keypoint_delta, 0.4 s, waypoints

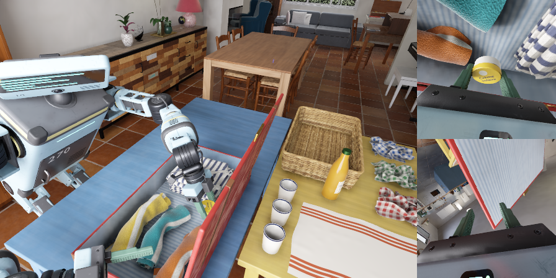R -88 457 267, 96 1 29, -28 -26 92, 57. L 29 662 604, 37 91 -18, 44 0 90, 56. Base. Camera 740, 2 54 84, 100 -4 0

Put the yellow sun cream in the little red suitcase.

R500500500 L508524507497500497501500505 B500500500
